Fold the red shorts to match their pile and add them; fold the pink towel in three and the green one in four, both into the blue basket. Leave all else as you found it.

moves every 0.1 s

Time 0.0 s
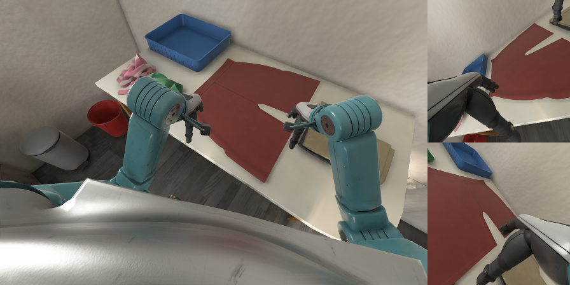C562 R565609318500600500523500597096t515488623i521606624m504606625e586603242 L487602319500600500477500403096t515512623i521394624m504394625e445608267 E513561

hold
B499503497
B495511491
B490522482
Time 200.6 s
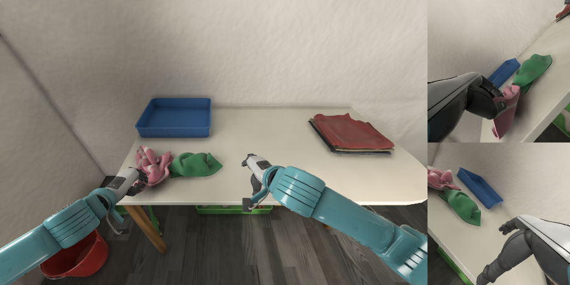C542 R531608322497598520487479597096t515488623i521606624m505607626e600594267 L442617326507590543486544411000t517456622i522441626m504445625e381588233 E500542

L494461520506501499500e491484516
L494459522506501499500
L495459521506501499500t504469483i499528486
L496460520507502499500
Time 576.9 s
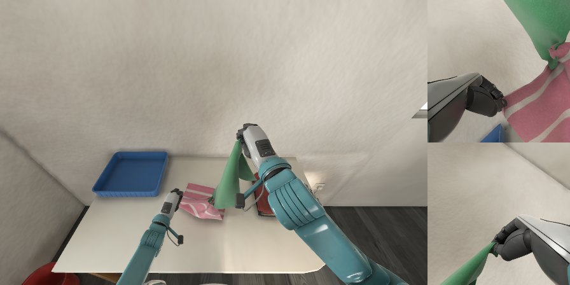C542 R523578335484561577487421560000t515546621i522555626m506554624e586610254 L464669343513571569487571430000t521452621i522443627m505456620e444618231 E500542

hold
hold
hold
hold
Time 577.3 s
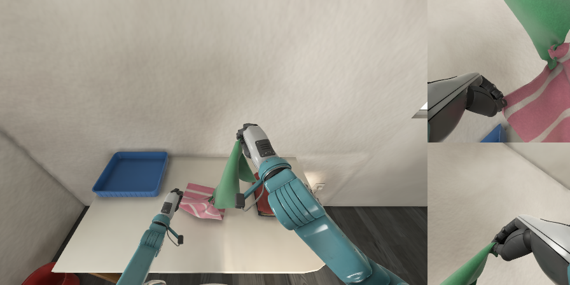C542 R523578335484561577487421560000t515546621i522555626m506554624e586610254 L464669343513571569487571430000t521452621i522443627m505456620e444618231 E500542

hold
hold
hold
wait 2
L500500501
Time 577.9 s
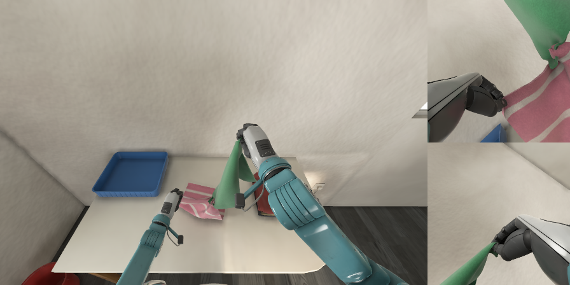C542 R523578335484561577487421560000t515546621i522555626m506554624e586610254 L464669343513571569487571430000t521452621i522443627m505456620e444618231 E500542

R499500502 L499500502 B498500500
R499500504 L499500504 B496499500
R499499505 L499499506 B494499500
R499499506 L499499507 B493499500
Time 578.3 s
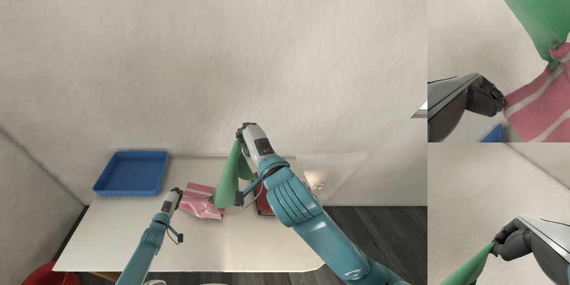C542 R522578336484562577487421560000t515546621i522555626m506554624e585610255 L464669345513571569487571430000t521452621i522443627m505456620e444618233 E500542

R498500509 L498500509 B491498500
R498500511 L498500511 B490498500
R498499512 L498500512 B488498500
R498500513 L498500513 B487498500
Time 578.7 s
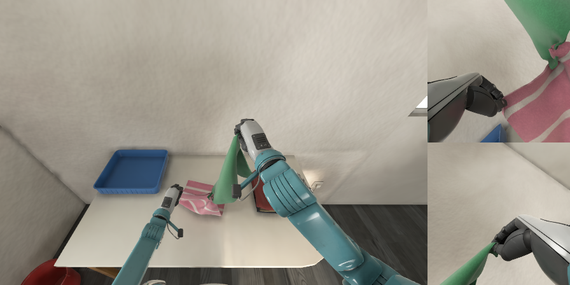C542 R522578341484562577487421560000t515546621i522555626m506554624e584609258 L463669349513571569487571430000t521452621i522443627m505456620e443618237 E500542

R497500514 L497500514 B486498500
R497500515 L497500515 B486497500
R497500516 L497500516 B485497500
R498499516 L497500516 B485497500
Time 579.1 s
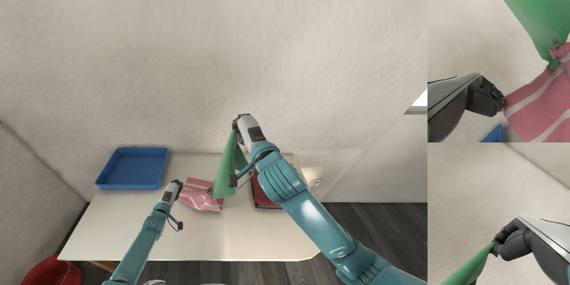C542 R520578347484562577487421560000t515546621i522555626m506554624e582608262 L462669355513571569487571430000t521452621i522443627m505456620e443617245 E500542

R498499515e498495511 L497499516 B484497500
R497499516e498494511 L497499516 B484497500
R497500516e497495510 L497500516 B485498500
R497500515e496496509 L497500516 B486498500
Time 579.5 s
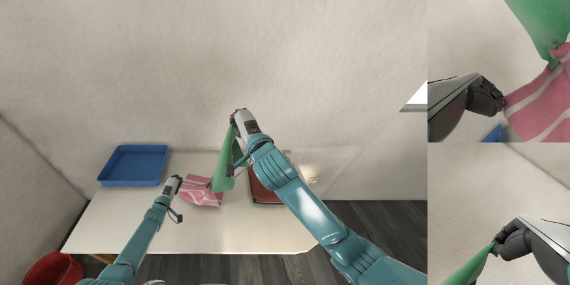C542 R519578354484561577487421560000t515546621i522555626m506554624e581606267 L460669362513571570487571430000t521452621i522443627m505456620e442615253 E500542

R497501515 L497500515 B486497500
R498500514 L497500514 B487497500
R499499512 L498500512 B488498500
R498499511 L499500512 B489498500
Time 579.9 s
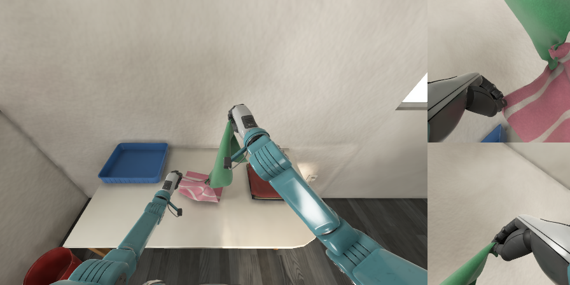C542 R518578360484562577487421560000t515546621i522555626m506554624e579605270 L459669368513571570487571430000t521452621i522443627m505456620e442612261 E500542

R497500510 L498500510 B490498500
R498500509 L498500509 B492499500
R500500507 L499500506 B494499500
R499500505 L500500505 B496499500
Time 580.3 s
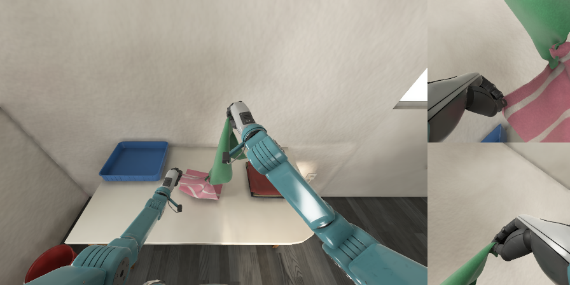C542 R518578364484561577487421560000t515546621i522555626m506554624e578604272 L459669372513571570487571430000t521452621i522443627m505456620e443609266 E500542

B497500500
R500500501 L500500502
hold
hold
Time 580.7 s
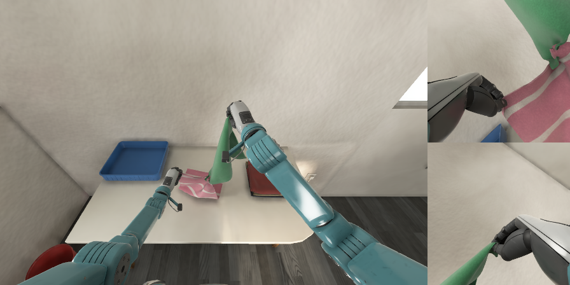C542 R517578364484562577487421560000t515546621i522555626m506554624e578603272 L459669373513571569487571430000t521452621i522443627m505456620e443609268 E500542

hold
hold
hold
hold
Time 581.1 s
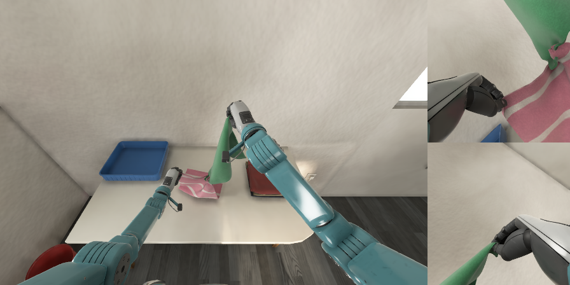C542 R517578364484561577487421560000t515546621i522555626m506554624e578603272 L459669373513571569487571430000t521452621i522443627m505456620e443609268 E500542

hold
hold
hold
hold
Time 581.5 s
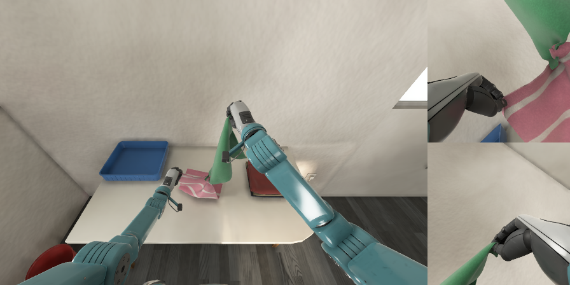C542 R517578364484562577487421560000t515546621i522555626m506554624e578603272 L459669373513571569487571430000t521452621i522443627m505456620e443609267 E500542

R500499500
L500499500e499505496
Le499509492
Re500505504 Le498513490
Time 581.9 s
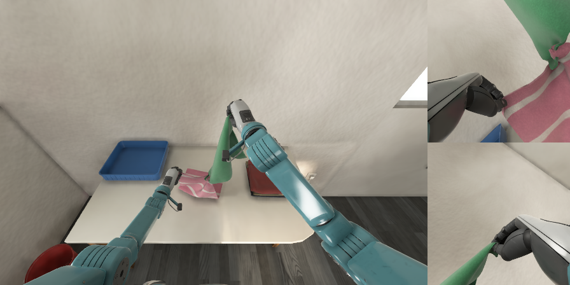C542 R517576364484561577487421560000t515546621i522555626m506554624e578603273 L459668373513571569487570430000t521452621i522443627m505456620e443609266 E500542

Re500506506 Le497515490
Re499507507 Le496517489
R500499500e499508508 Le496519488
Re499509509 Le495520488
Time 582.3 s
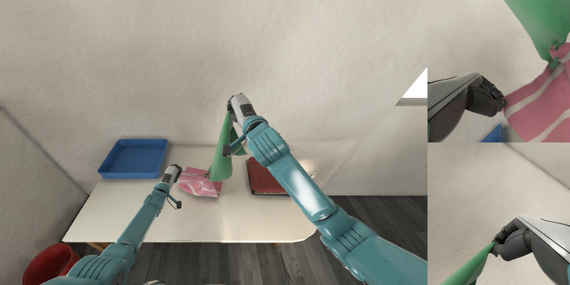C542 R518571364484562577487421560000t515546621i522555626m506554624e577600275 L459663373513571569487570430000t521452621i522443627m505456620e441611261 E500542

Re499509510 Le493522489
Re498510511 L500499500e492523490
Re498511512 Le492523490
R500499500e497511512 Le491524492
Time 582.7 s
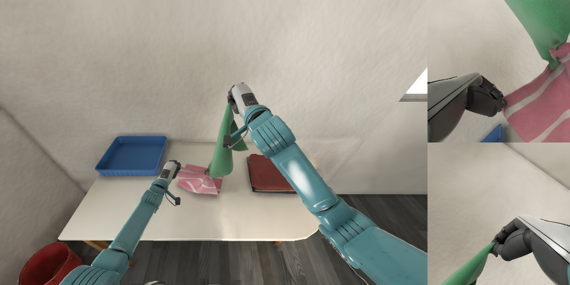C542 R518563364484562577487421560000t515546621i522555626m506554624e577597279 L459655372513571569487570430000t521452621i522443627m505456620e438613256 E500542

Re497511513 Le491523493
Re497510513 Le491523494
Re497510513 Le491522495
Re496510513 Le490522497
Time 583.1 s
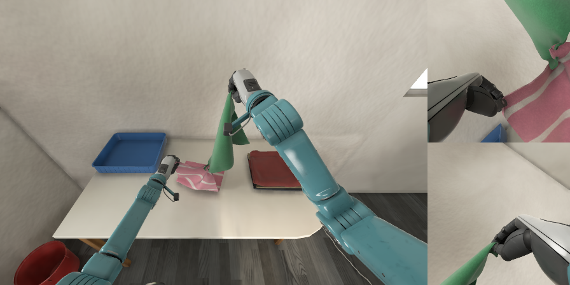C542 R517554363484562577487421560000t515546621i522555626m506554624e576592284 L459645372513571569487570430000t521452621i522443627m505456620e434613253 E500542

Re496510513 Le490522497
Re496509513 Le490521498
Re495509513 Le490520499
Re495508512 Le491520500
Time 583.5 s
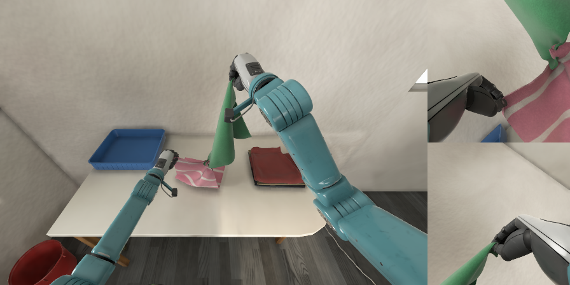C542 R517545362484562577487421560000t515546621i522555626m506554624e574587288 L459636371513571569487570430000t521452621i522443627m505456620e430613252 E500542

Re496508512 Le491520501
Re496507512 Le491520501
Re495507512 L500500500e491520502
Re495507512 Le492519503
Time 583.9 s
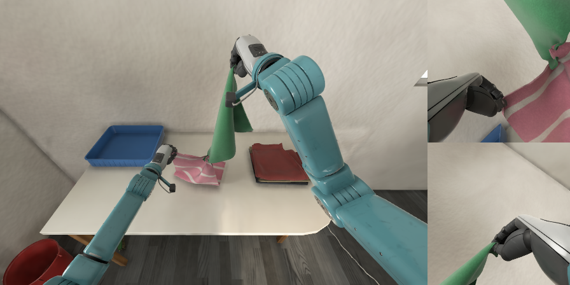C542 R517536361484562577487421560000t515546621i522555626m506554624e572582292 L459627370513571569487571430000t521452621i522443627m505456620e426613251 E500542

Re495506511 Le492518503
R500500500e496505509 L500500500e494515503
Re497504507 Le495512503
Re498503505 Le496509502
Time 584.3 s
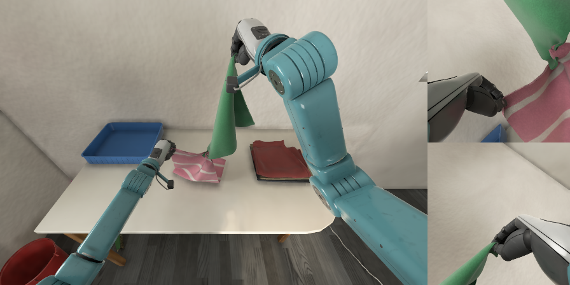C542 R517529360484562577487421560000t515546621i522555626m506554624e570577295 L459621368513571569487571430000t521452621i522443627m505456620e424612251 E500542

R500501500 L500501500
Re499502503 Le498505501
hold
hold
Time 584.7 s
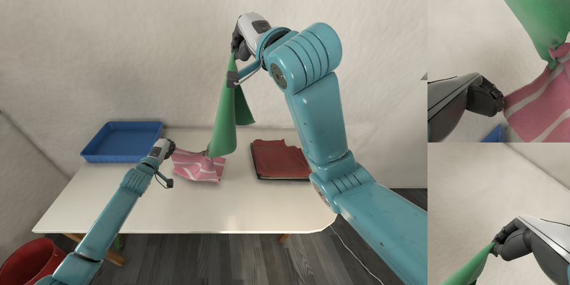C542 R517527360484562577487421560000t515546621i522555626m506554624e570576296 L459619368513571569487571430000t521452621i522443627m505456620e423613251 E500542

hold
hold
hold
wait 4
R500500501 L500500502 B499500500
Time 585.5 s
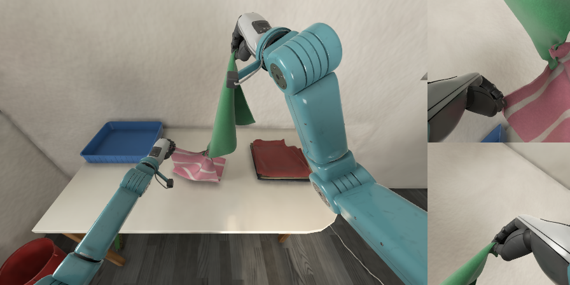C542 R517528360484561577487421560000t515546621i522555626m506554624e570576296 L459619368513571569487571430000t521452621i522443627m505456620e423613251 E500542

R499500503 L499500503 B497499500
R499500504 L499500504 B496499500
R499500505 L499500505 B494499500
R498500507 L498500507 B493498500
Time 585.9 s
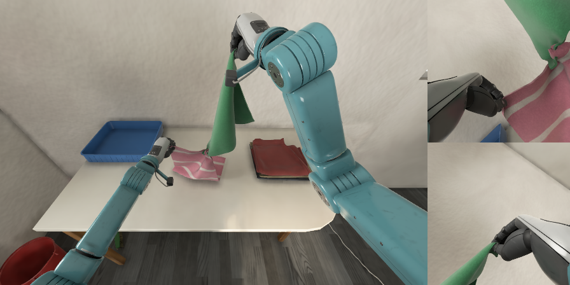C542 R517528362484562577487421560000t515546621i522555626m506554624e569576297 L458619370513571569487571430000t521452621i522443627m505456620e423612253 E500542

R497500508 L497500509 B492498500
R498500509 L498500510 B491498500
R498500511 L497500511 B489497500
R497499512 L497500511 B488497500
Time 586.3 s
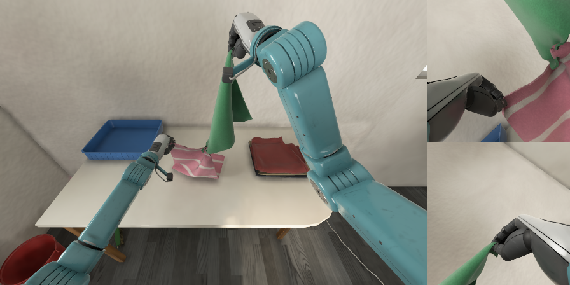C542 R516528366484562577487421560000t515546621i522555626m506554624e568575297 L457619375513571569487571430000t521452621i522443627m505456620e422611257 E500542

R497499512 L497500512 B487497500
R496500513 L497499514 B486497500
R496501515 L496500515 B486497500
R496500515 L496500515 B486496500
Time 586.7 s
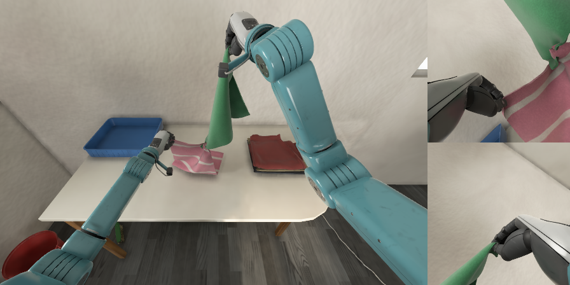C542 R514528372484562577487421560000t515546621i522555626m506554624e567573299 L456619381513571569487571430000t521452621i522443627m505456620e422608263 E500542

R496500516 L495500516 B485496500
R497499516 L496500516 B484496500
R496499515 L496500515 B484497499
R495500515 L496500515 B484496499
